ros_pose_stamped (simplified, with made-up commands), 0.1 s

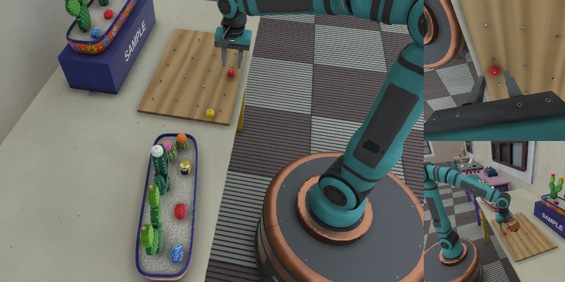R 477 -283 826, 0 1 -100, 100 -2 0, 40. Camera 376 655 1583, 11 -61 -78, -98 -18 0
pose: {position: {x: 0.4765, y: -0.2829, z: 0.8265}, orientation: {x: -0.715, y: -0.699, z: -0.002, w: 0.004}}
gripper: {position: 0.0402}

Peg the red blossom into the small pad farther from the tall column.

pose: {position: {x: 0.4764, y: -0.2854, z: 0.8117}, orientation: {x: -0.715, y: -0.699, z: 0.001, w: 0.001}}
